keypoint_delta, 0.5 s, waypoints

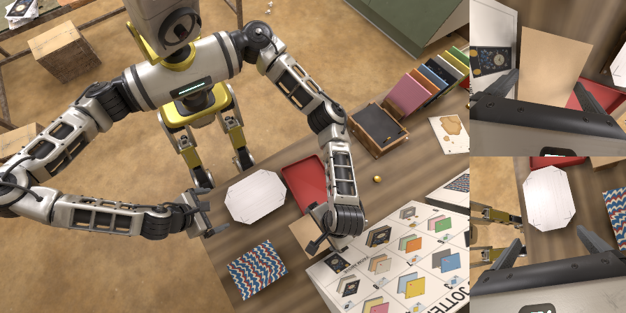R -117 693 117, 50 82 29, 49 0 -87, 110. L 196 745 61, 0 100 0, -49 0 87, 110. Base. Camera 806, -8 92 38, 100 8 0

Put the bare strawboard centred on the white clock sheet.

R500500500 L500500501502499495497499503 B500500500
